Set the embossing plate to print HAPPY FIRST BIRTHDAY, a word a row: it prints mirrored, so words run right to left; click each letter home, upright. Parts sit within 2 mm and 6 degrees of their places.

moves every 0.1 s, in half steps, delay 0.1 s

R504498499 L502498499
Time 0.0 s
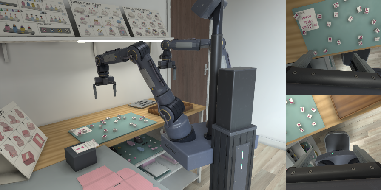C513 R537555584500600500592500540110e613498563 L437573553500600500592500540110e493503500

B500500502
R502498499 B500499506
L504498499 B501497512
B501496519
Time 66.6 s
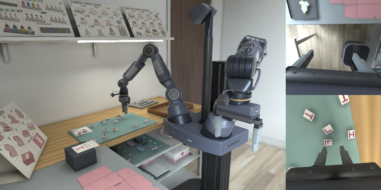C513 R459621612500600500455500589036e512505602 L566573390500600500444500583110e608503456

R499510483
hold
hold
hold
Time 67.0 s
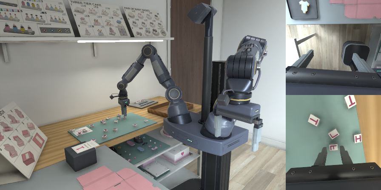C513 R458623608500600500456500590036e510506601 L567573390500600500444500583110e609503456

hold
hold
hold
R503500503
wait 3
R501508502
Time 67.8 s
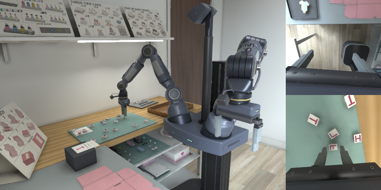C513 R458623608500600500456500590036e510506601 L567573390500600500444500583110e609503456

R501520502
R501526502
R501524502
R503514500
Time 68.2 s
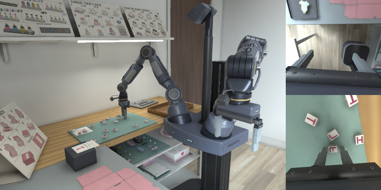C513 R458627609500600500456500590036e507507601 L566573390500600500444500583110e609503456

hold
hold
R500498500500500500464
hold
hold
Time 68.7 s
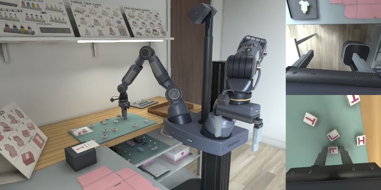C513 R458628608500600500456500590036e506508601 L567573390500600500444500583110e609503456

hold
hold
hold
R501496502
R501482502
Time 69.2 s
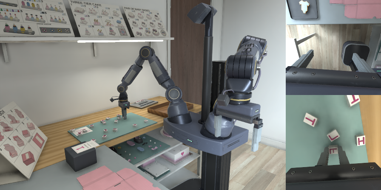C513 R458628608500600500456500590025e506508601 L567573390500600500444500583110e609503456

R501464502500502500500
R504450505500510500500
R508446512500520500500
R513458528500528500500
